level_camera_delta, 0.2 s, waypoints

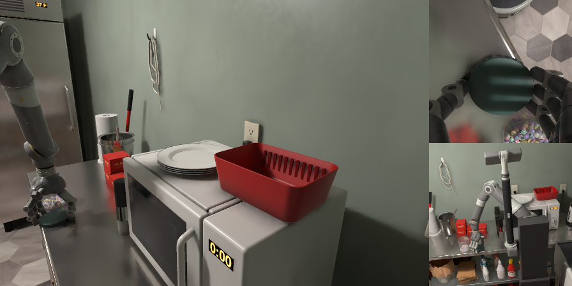R -615 569 883, 0 100 0, -100 0 -8, 103, tips 0 -63 176, 30 54 178, 0 63 178, -30 55 178. Camera 1502, 0 29 96, 100 -1 0

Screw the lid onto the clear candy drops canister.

R500489500500500500483t500526498i500486499m500487501r500484499
